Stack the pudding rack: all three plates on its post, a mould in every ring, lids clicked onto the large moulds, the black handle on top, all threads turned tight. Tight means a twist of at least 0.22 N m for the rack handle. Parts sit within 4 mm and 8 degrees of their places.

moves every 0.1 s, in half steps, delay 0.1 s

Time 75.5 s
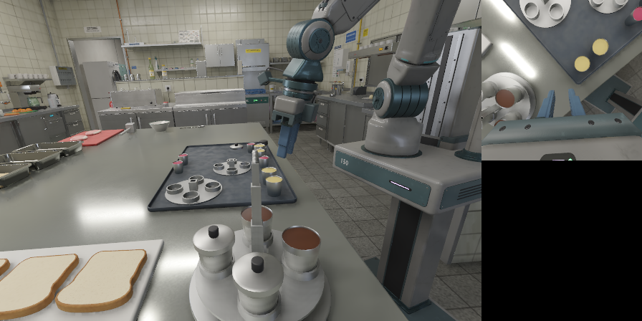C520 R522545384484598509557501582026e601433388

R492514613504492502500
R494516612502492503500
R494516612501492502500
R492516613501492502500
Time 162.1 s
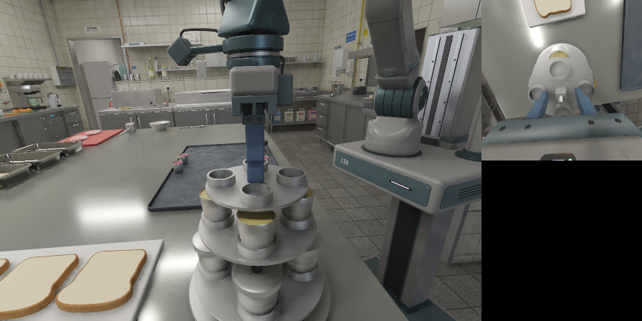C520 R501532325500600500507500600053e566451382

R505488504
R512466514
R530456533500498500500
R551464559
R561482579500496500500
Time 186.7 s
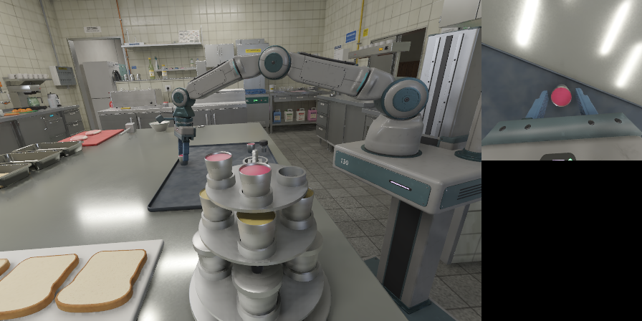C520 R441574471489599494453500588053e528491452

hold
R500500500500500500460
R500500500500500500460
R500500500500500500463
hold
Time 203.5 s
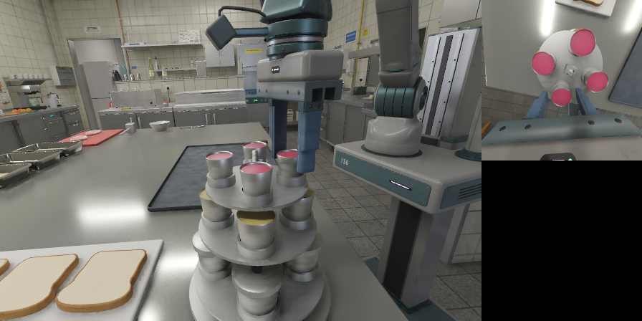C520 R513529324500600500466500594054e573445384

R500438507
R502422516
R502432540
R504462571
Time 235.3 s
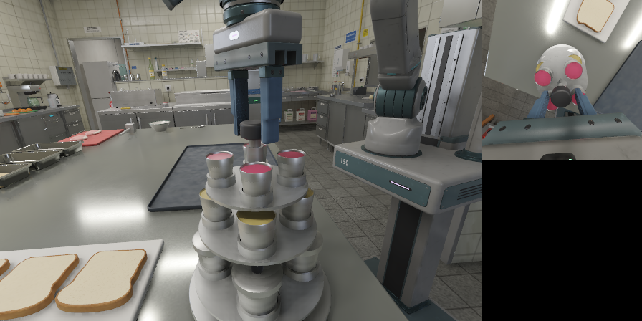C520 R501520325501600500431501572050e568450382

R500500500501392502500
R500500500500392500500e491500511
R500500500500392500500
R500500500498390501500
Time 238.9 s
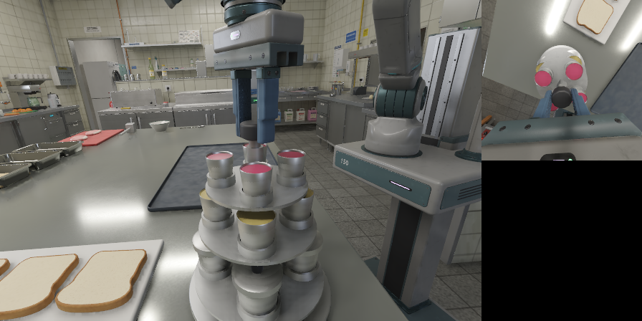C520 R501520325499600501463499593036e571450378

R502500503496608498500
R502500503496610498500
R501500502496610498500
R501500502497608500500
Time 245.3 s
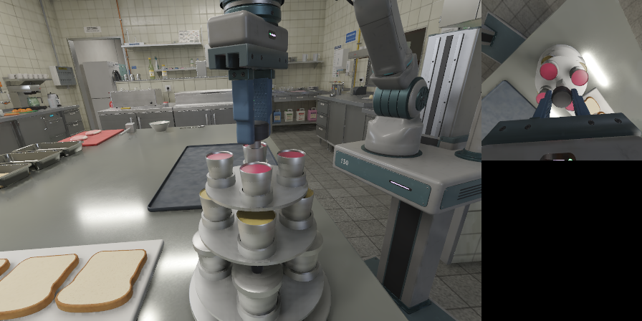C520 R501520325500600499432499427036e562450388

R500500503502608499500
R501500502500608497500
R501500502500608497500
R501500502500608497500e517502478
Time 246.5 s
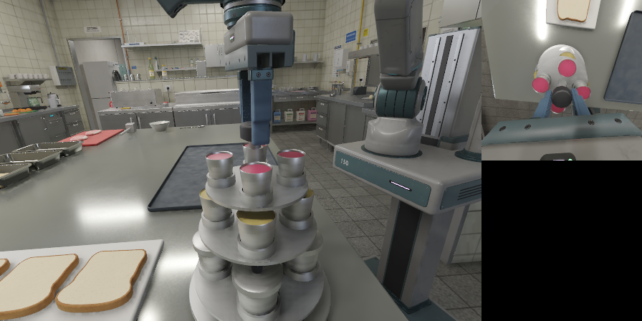C520 R501521325500600501487499599036e571451378

R501500502497608500500
R500500503497608500500
R500500503497608500500
R500500503498608501500
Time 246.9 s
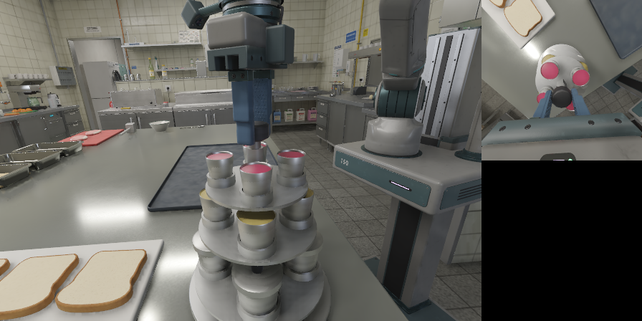C520 R501521325501600501568498573036e573452374

R500500503498608501500
R501500502498608501500e519504479
R501500502500608500500
R501500502500608500500
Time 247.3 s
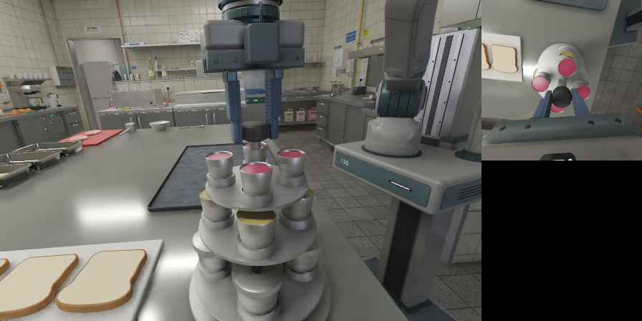C520 R501521325501600499600499504036e576453370

R501500502500608500500
R501500502502586499500
R501500502502544499500
hold
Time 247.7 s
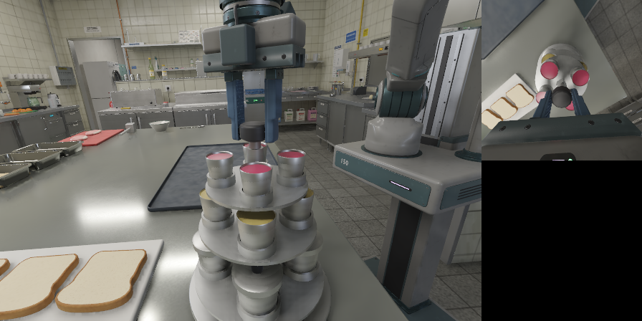C520 R501521325501600500582499442036e578454367

hold
R501500502500504500534
hold
hold
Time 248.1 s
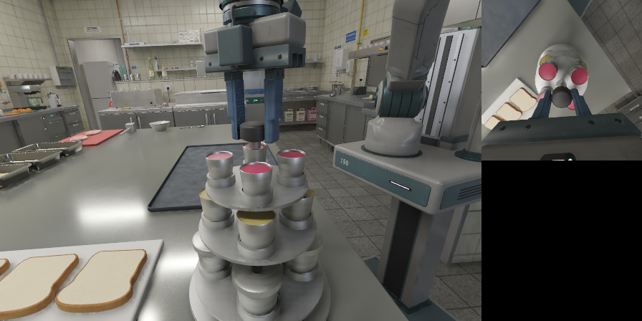C520 R501521325501600500581499441068e578454367

hold
R500496500
R500476500
R501452502500498500500
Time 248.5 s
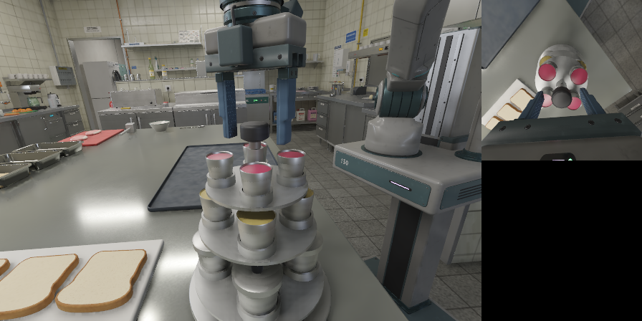C520 R502520325501600500580499440070e578454368

R506432508
R513422515500498500500
R523420523500498500500
R531430527
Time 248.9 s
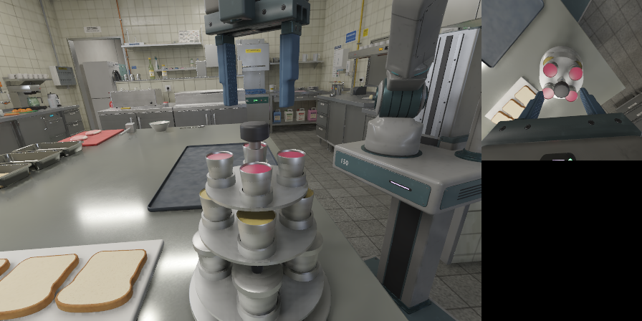C520 R503506327501600500581499441070e580450372

R524458520
hold
hold
hold
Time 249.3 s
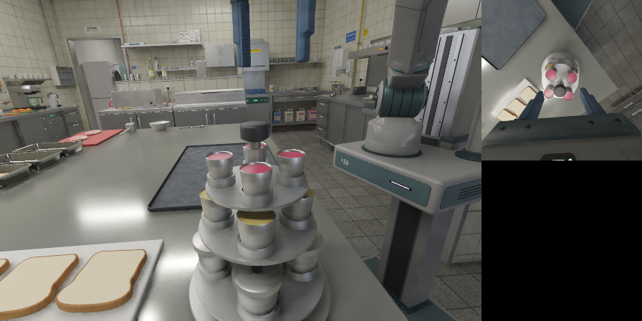C520 R507498330501600500581499442070e583447374

hold
R500498500
hold
hold
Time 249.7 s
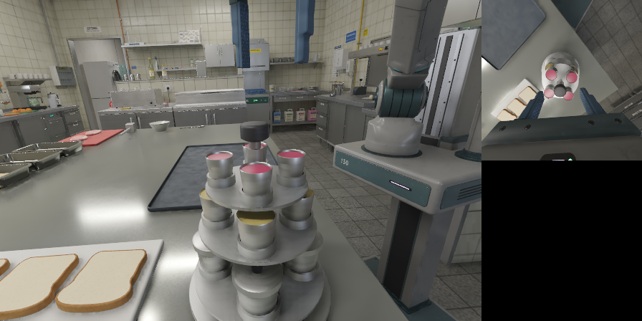C520 R507498330501600500581499442070e583447374

hold
hold
hold
hold
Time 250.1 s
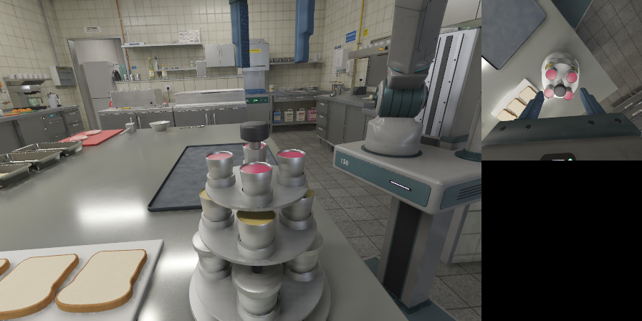C520 R507498330501600500581499442070e583447374

hold
hold
hold
hold
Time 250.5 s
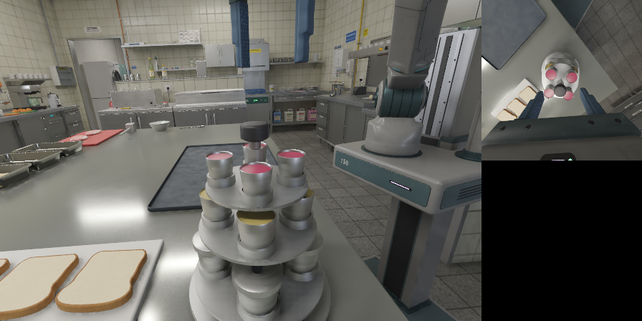C520 R507498330501600500581499442070e583447374

done
